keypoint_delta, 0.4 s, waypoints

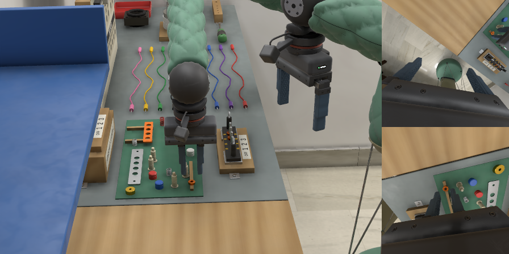R -16 743 1210, 0 100 1, -100 0 -2, 25. L 189 525 1051, 0 100 0, -41 0 91, 110. Camera 790, -1 47 88, 100 2 0

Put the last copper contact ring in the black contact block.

R500528498499500500499499500 L500499500
